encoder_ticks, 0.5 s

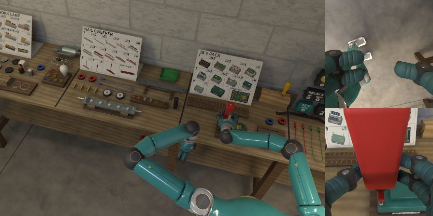R joints 133 14 -103 77 -132 74 17, 639 142 210, 93 -2 -38, -1 -100 2, 35, tips 0 -25 145, 12 27 147, -12 27 146. L joints 131 105 -96 130 -68 90 29, 344 324 172, 0 0 -100, 93 -36 0, 33, tips 0 26 129, 12 -24 131, -12 -24 131. Torso joints 438. Base. Camera -485 337 1485, 64 10 -76, 22 -97 6
3558,2206,881,2922,547,2893,2246,35,0,-25,145,12,27,147,-12,27,146,3535,3247,952,3532,1272,3067,2375,33,0,26,129,12,-24,131,-12,-24,131,438,0,0,2048

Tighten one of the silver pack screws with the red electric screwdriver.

3555,2205,880,2921,549,2892,2247,21,0,11,127,12,-6,133,-12,-5,133,3536,3247,952,3531,1273,3068,2375,34,0,26,129,12,-24,131,-12,-24,131,438,0,0,2048
